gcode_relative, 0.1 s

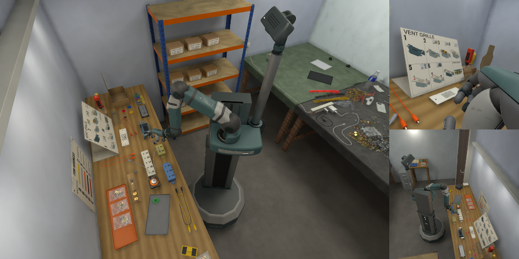R -17 -534 169, 24 -54 -81, -61 -73 31, 14, tips 17 27 106, 18 67 107, 6 43 74. Base. Camera 866 -132 1311, -66 -6 -75, -9 100 0

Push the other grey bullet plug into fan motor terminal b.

G91 G1 X2.5 Y-9.7 Z0.5 A1.2 B3.2 C2.3 S13.9
